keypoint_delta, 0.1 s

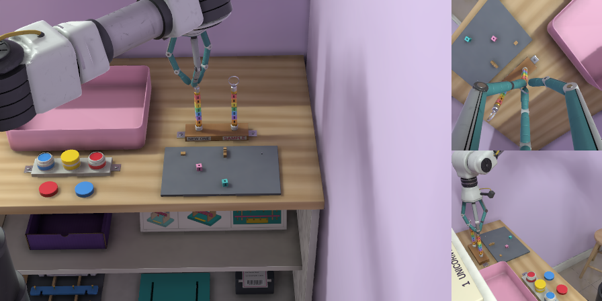R -100 1061 1469, 0 100 0, -30 0 95, 8, tips 0 -9 199, 9 5 199, -12 2 200. Base. Camera 1231, -1 66 75, 100 2 0

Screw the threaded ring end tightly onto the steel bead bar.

R504500497517501509482500494t500497500i500500500m501504500 B500500500
